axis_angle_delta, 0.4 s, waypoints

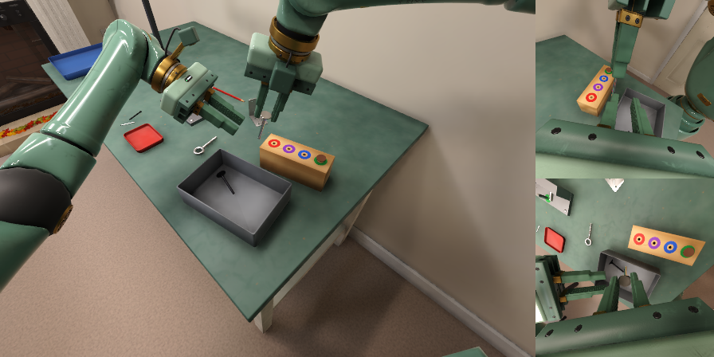R 561 -90 199, 15 24 -96, -23 -93 -27, 21. L 569 -28 177, -42 -74 -53, -87 50 0, 22. Camera 186 -16 464, 63 -13 -77, -20 -98 0

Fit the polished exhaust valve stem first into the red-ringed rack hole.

right position: 4.8 -2.5 -2.8; rotation: -0.89 0.46 -0.02 15.5; gripper: 0.0
left position: -0.9 6.5 0.1; rotation: -0.03 0.09 -1.00 0.4
